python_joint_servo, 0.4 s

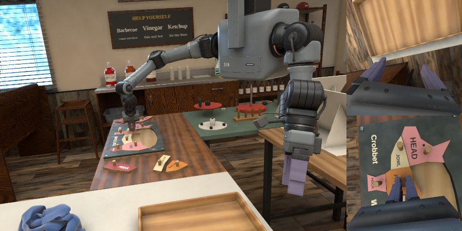R joints 72 69 -100 83 -77 -24 37, 381 -595 46, -14 -40 -91, -94 33 0, 14. L joints 5 6 26 121 17 -108 87, 434 468 172, 34 13 -93, -73 -59 -35, 94. Torso joints 456. Base. Camera 911 740 487, -51 -82 -26, -83 55 -7
right.servo_j([1.251, 1.199, -1.751, 1.453, -1.340, -0.417, 0.653])
right.gripper.move(0.014)
left.servo_j([0.096, 0.105, 0.457, 2.109, 0.289, -1.880, 1.511])
left.gripper.move(0.094)
torso.move(0.456)
base.move(0.000, 0.000, 0.000)

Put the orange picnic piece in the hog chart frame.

right.servo_j([1.248, 1.195, -1.752, 1.445, -1.333, -0.417, 0.641])
right.gripper.move(0.032)
left.servo_j([0.096, 0.106, 0.457, 2.109, 0.289, -1.880, 1.512])
